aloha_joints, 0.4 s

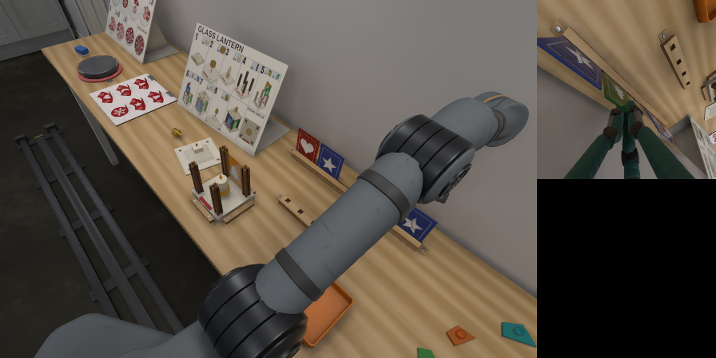R joints 41 -2 58 50 -4 89 -127, 622 -328 913, 20 30 -93, -82 57 0, 7. Torso joints 730. Base. Camera 81 -139 1490, 64 14 -76, 24 -97 2
[0.722, -0.035, 1.014, 0.880, -0.070, 1.551, -2.225, 0.06, 0.730, 0.000, 0.000, 0.000]

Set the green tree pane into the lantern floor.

[0.679, -0.024, 0.710, 1.296, 0.024, 1.346, -2.050, 0.00, 0.730, 0.000, 0.000, 0.000]
